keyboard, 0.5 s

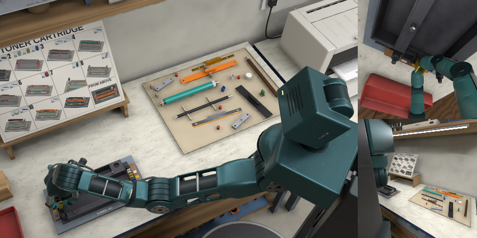R -346 1192 550, -21 97 -13, 43 -3 -90, 84, tips 0 -122 127, 12 7 152, -12 7 153. Base. Camera 1252, 2 80 60, 100 -3 0

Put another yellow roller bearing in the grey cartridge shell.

> a5 f9 s2 i5 l10 x15
